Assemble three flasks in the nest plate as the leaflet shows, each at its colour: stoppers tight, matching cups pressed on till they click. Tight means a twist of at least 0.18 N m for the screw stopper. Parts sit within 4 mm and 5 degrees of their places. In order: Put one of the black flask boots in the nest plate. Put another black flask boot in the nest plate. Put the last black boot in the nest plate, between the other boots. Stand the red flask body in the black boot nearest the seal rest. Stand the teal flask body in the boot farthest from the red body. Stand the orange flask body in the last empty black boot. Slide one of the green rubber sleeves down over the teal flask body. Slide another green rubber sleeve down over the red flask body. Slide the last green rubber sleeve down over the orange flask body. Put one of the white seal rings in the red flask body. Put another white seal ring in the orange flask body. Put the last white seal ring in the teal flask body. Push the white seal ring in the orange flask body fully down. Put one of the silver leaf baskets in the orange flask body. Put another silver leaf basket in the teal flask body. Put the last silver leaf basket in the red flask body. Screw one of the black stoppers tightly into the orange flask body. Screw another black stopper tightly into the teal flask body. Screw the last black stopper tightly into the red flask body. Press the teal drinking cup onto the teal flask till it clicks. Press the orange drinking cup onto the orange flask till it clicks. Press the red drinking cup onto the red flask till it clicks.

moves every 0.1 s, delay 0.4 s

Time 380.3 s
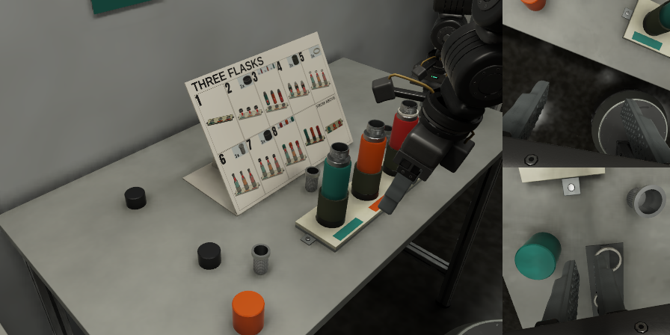C535 R612651519500600500421500562017e640552564 L552605389479596516560500580074e579529320

hold
hold
hold
R500507501
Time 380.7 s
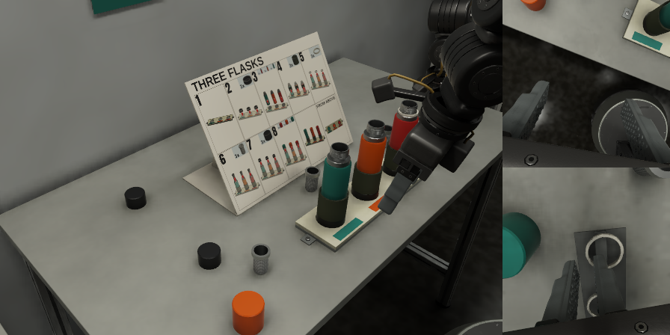C535 R616661525500600500421500562017e643557567 L552605389479596516560500580074e579529320

R500515501
R500518501
R499515501
hold
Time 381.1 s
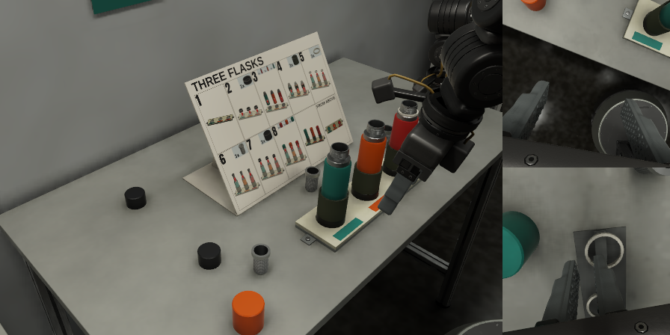C535 R616661525500600501421500562017e643558567 L552605389479596516560500580074e579529320

R500503500
hold
R500500499500500500490
hold
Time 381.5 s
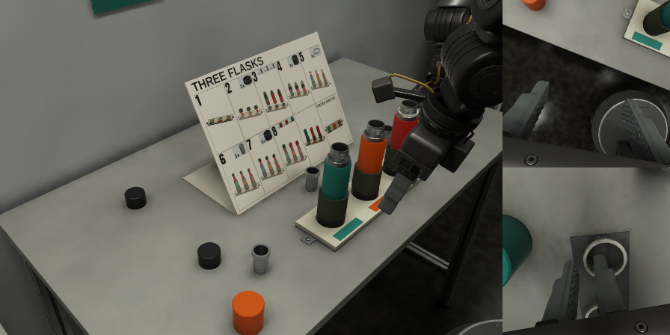C535 R616668526500600500421500562017e643562567 L552605389479596516560500580074e579529320

hold
hold
R501500500500500500497
hold
hold
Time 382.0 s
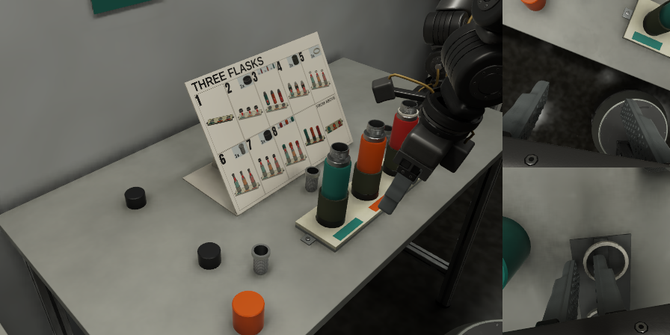C535 R616668526500600500421500562005e642562567 L552605389479596516560500580074e579529320

R500500501500500500508
hold
hold
hold
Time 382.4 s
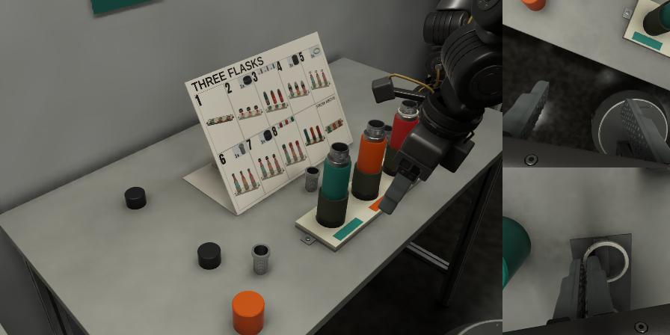C535 R616668526500600500421500562004e643562567 L552605389479596516560500580074e579529320

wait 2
R493485497
R485469493
R473458488
R466458483500500500500
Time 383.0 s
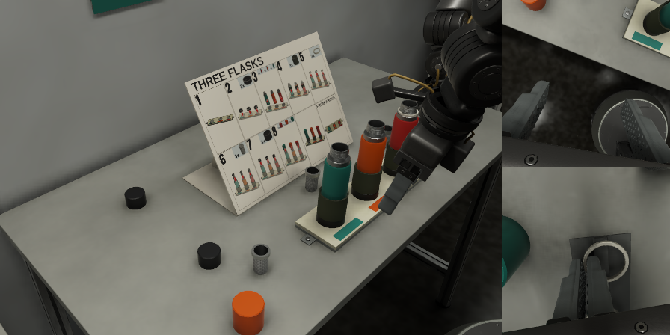C535 R616668526500600500421500562005e643562567 L552605389479596516560500580074e579529320

R460457479e479468476
R460458476e477467470
R462459474e478470468
R464459472
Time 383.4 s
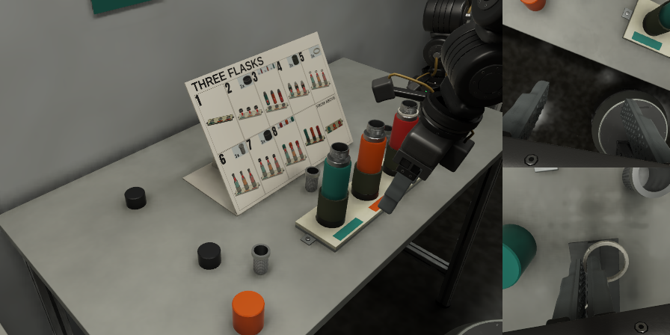C535 R607654522500600500421500562005e638553563 L552605389479596516560500580074e579529320

R466458470501500501500
R467459467
R470462463
R472465459
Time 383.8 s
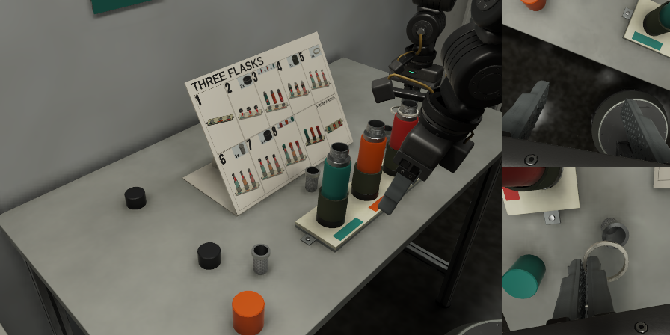C535 R593639513500600500421500562005e630541551 L552605389479596516560500580074e579529320

R474473453500500501500
R476483448
R480491444e484490442
R483495442e487491441
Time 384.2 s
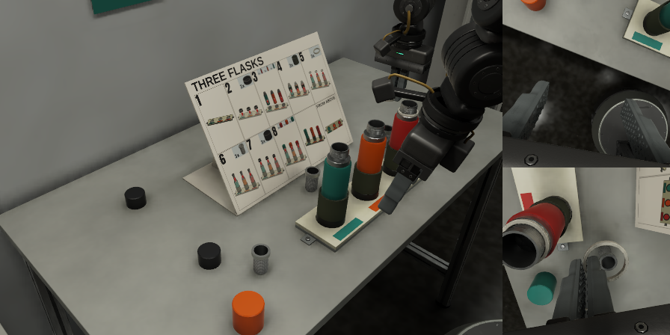C535 R579622497499600501421499562005e623531535 L552605389479596516560500580074e579529320

R488497448
R493498458500500501500
R497499477
R499499492
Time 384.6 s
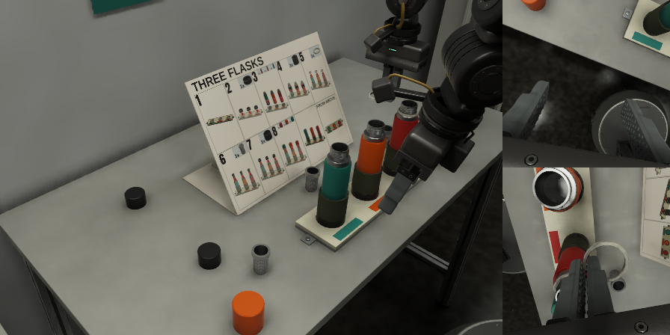C535 R570617475499600501421498562005e616527512 L552605389479596516560500580074e579529320

hold
R500500501
hold
R500505499
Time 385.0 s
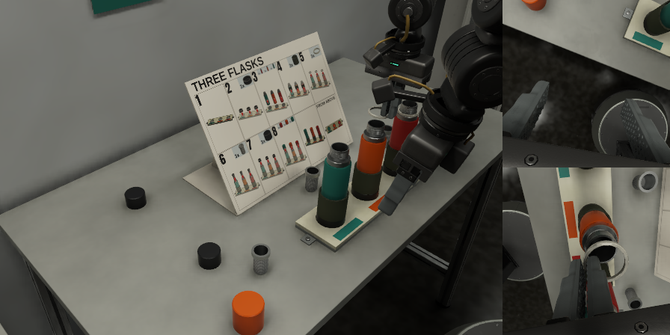C535 R568616464498600502422497562005e614528502 L552605389479596516560500580074e579529320

R500513499
R500517500
R500512501
R500506501
